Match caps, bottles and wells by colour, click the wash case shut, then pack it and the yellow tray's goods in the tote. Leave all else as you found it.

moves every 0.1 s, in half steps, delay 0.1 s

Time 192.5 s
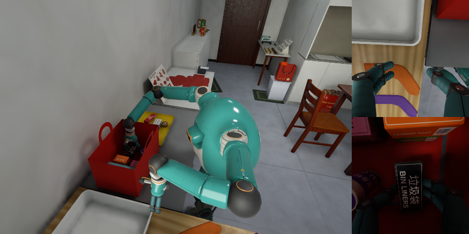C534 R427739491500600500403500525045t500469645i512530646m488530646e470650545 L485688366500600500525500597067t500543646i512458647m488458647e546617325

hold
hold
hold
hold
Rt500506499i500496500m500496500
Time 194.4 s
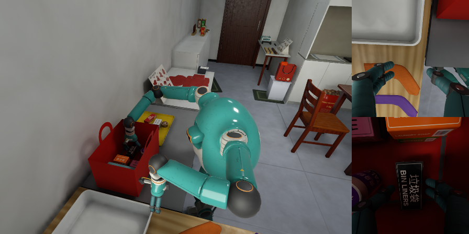C534 R428736491500600500403500525068t500457646i512542647m488542647e470649545 L485689366500600500525500597067t500543646i512458647m488458647e546617325

R512422507500502500500m500514500
R515406510
R517402511e513442526
R517398511500502497500e514440521
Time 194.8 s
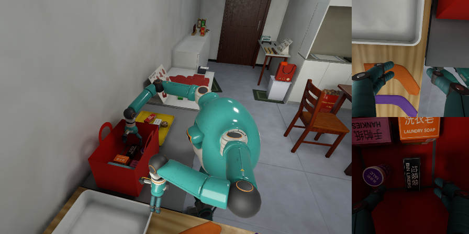C534 R430721492499600500403499526100t500441646i512558647m488558647e472640551 L485689366500600500525500597067t500543646i512458647m488458647e546617325

R515398510
R516400512
R516398512
R517400514500502500500
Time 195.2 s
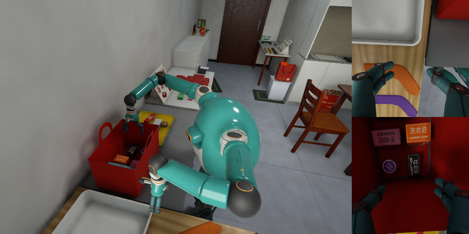C534 R433696495500600499404500527101t500440646i512559647m488559647e476628556 L485689366500600500525500597067t500543646i512458647m488458647e546617325

R519400515
R519400521501502498500e523452516
R520402526501502498500
R523408539501502498500
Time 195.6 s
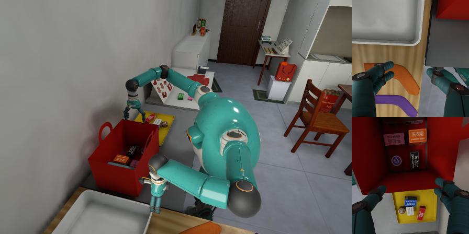C534 R437673499500600500404500528101t500440646i512559647m488559647e480618560 L485689366500600500525500597067t500543646i512458647m488458647e546617325

R526418551500504500500
R529446569500504500500
R529478585501504498500
R527512588501504498500
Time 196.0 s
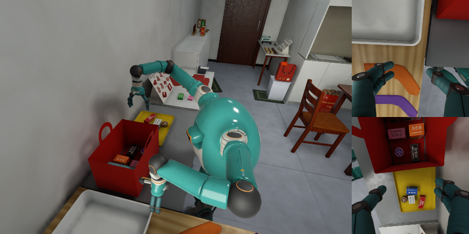C534 R442659510500600499405500531101t500440646i512559647m488559647e489612568 L485688366500600500525500597067t500543646i512458647m488458647e546617325

R524540588500504500500
R521558583500504500500
R520566577501504498500
R518574571501504498500
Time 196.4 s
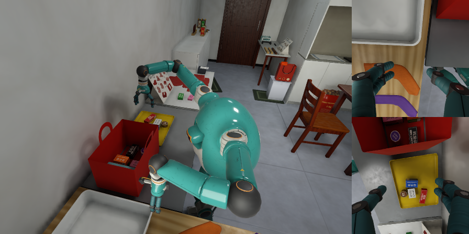C534 R448667531500600500406500534101t500440646i512559647m488559647e502615581 L485689366500600500525500597067t500543646i512458647m488458647e546617325

R517580565
R518584558500502500500
R517586549500504500500
R515590542
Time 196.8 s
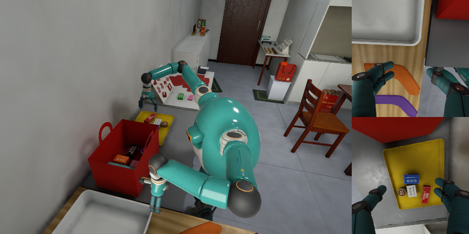C534 R453686545501600500407501536101t500440646i512559647m488559647e513618587 L485688366500600500525500597067t500543646i512458647m488458647e546617325

R514594540
R514596537500502500500
R512596533
R513598531e493512499
